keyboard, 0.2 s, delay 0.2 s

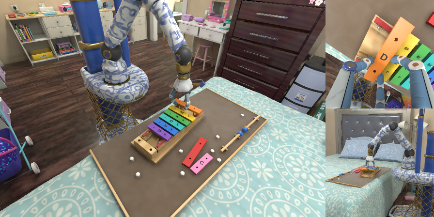R 113 495 644, 9 100 0, -66 6 -75, 47, tips 0 -23 149, 29 20 147, -30 20 145. Base. Camera 597, 1 64 77, 100 -1 0

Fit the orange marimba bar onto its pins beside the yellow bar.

> f4 x15
